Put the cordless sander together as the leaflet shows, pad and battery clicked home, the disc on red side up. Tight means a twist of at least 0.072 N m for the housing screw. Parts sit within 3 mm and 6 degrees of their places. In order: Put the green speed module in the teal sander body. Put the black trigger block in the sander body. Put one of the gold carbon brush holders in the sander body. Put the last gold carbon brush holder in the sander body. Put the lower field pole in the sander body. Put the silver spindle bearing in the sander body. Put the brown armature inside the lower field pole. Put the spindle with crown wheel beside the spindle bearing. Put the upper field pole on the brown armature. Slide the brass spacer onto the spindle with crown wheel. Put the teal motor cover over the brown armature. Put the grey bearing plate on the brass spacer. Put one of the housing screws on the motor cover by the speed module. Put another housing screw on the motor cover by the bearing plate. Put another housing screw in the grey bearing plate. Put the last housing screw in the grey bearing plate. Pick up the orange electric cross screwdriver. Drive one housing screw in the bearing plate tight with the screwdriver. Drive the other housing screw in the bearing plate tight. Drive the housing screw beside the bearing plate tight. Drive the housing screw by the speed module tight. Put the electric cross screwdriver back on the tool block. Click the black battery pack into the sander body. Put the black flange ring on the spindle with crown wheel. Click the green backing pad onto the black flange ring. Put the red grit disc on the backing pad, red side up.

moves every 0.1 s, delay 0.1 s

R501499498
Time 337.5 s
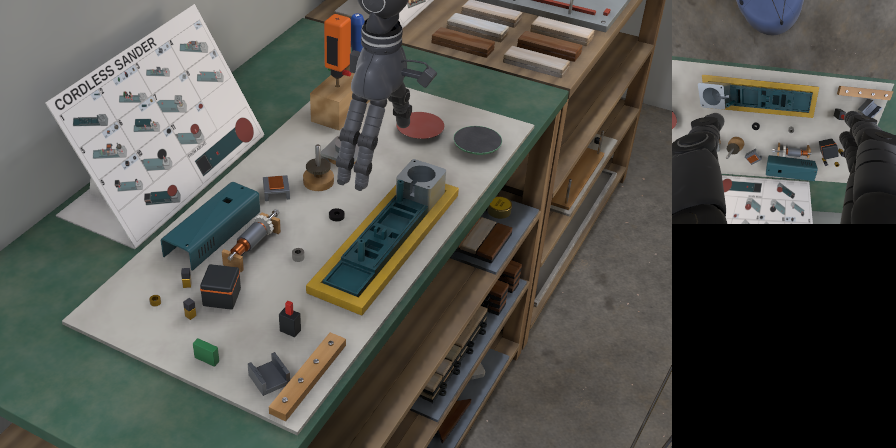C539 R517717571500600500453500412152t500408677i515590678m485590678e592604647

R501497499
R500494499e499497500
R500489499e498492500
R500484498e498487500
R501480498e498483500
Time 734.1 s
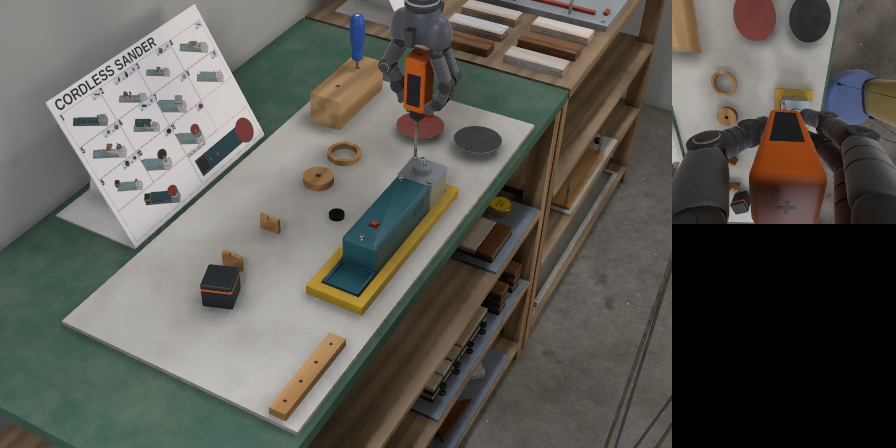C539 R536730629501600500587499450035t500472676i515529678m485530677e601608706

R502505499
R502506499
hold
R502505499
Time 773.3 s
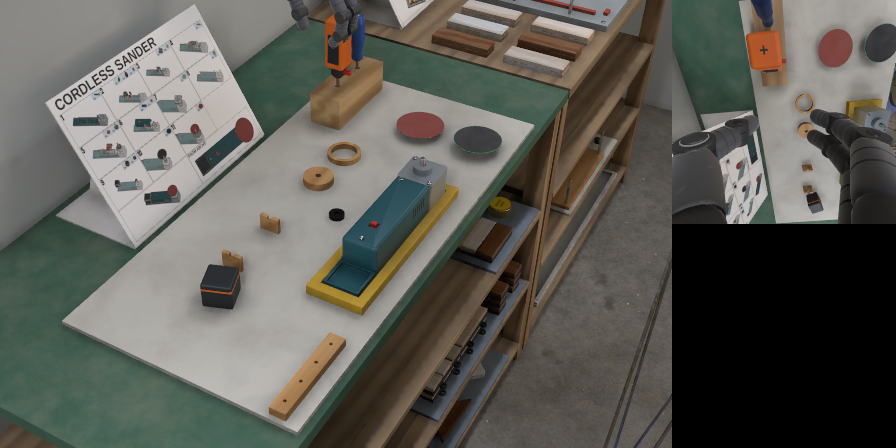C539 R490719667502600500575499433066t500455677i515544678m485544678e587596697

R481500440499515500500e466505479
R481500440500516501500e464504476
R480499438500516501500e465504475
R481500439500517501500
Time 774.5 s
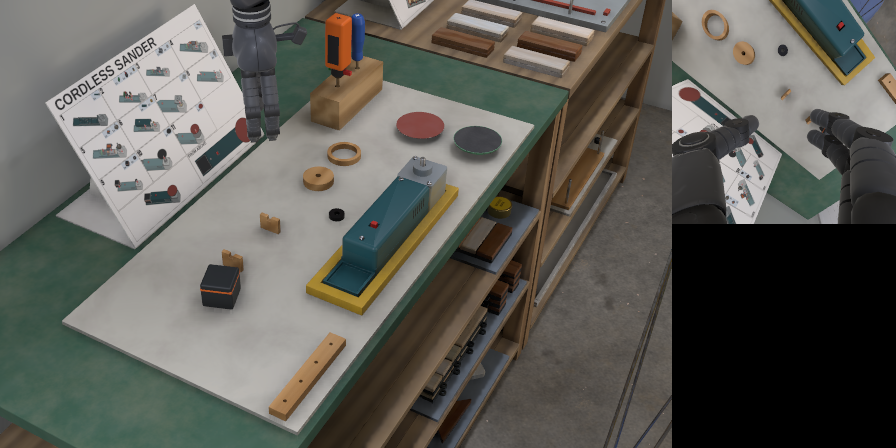C539 R466721596501600500515500401066t500455677i515544678m485544678e547598662

R480500440500514501500e469495450
R480499439500514501500e470500448
R482505440500513500500e473513451
R483519447500510501500e476523455
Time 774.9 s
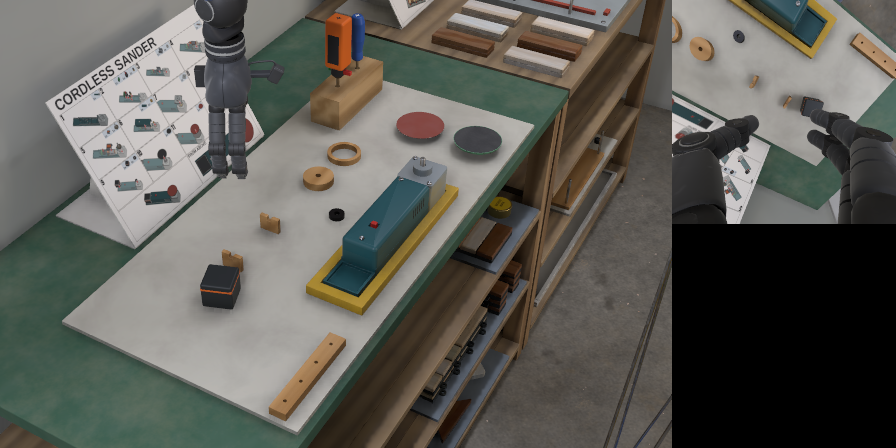C539 R457723569501600500492501400066t500455677i515544678m485544678e531599637

R486535457500508501500e480531460
R491549470500505501500e485539469
R494556480500503501500
R498560489
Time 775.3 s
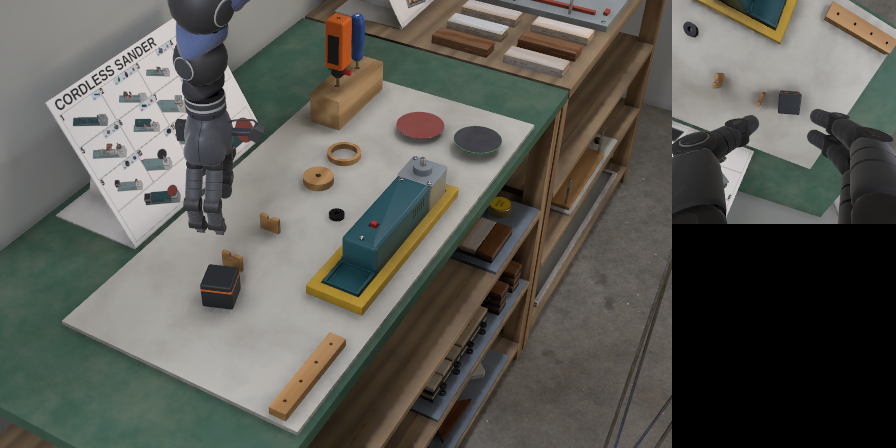C539 R452738556501600501484501401066t500455677i515544678m485544678e526608626

R500559494500501501500
R501547498
R501532500
R501514501
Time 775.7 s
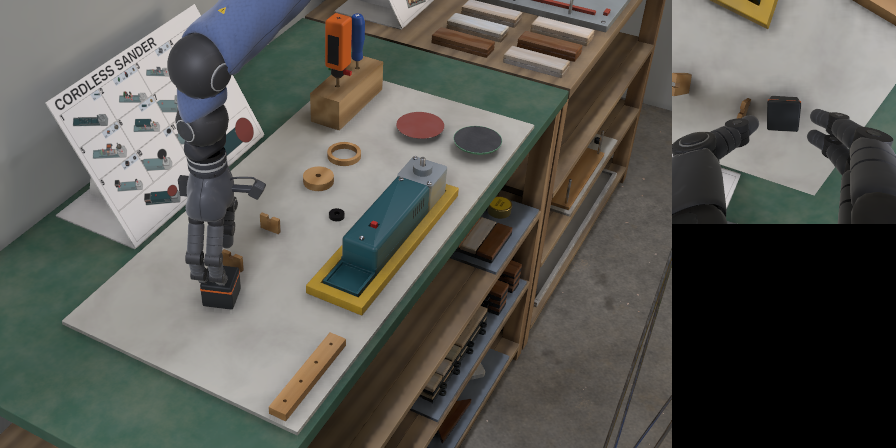C539 R452760553502600501482501402066t500455677i515544678m485544678e523625619

hold
hold
hold
hold
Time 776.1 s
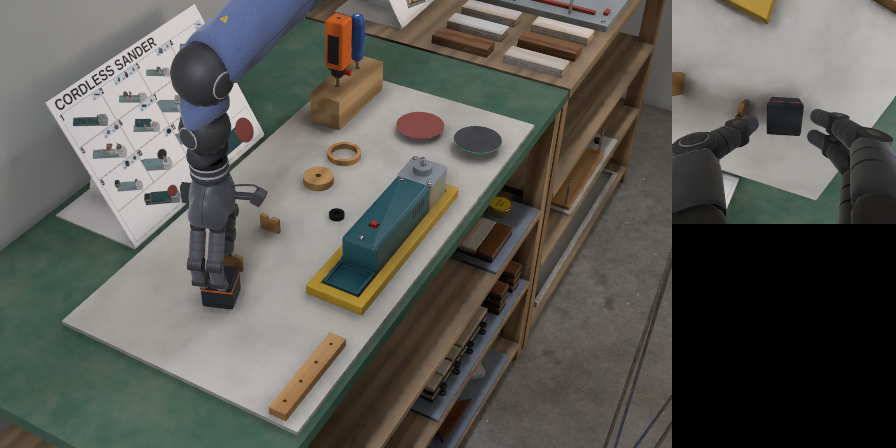C539 R452762553501600500482501402066t500455677i515544678m485544678e524627619

hold
R500499499
R500500500
hold
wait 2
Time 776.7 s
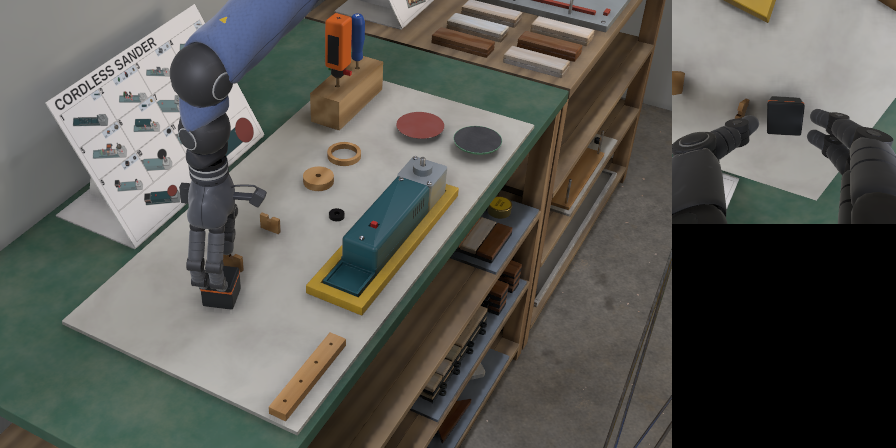C539 R451763554501600500482501402066t500455677i515544678m485544678e524628619

R501503499
R500508499
R500512498
R500511498
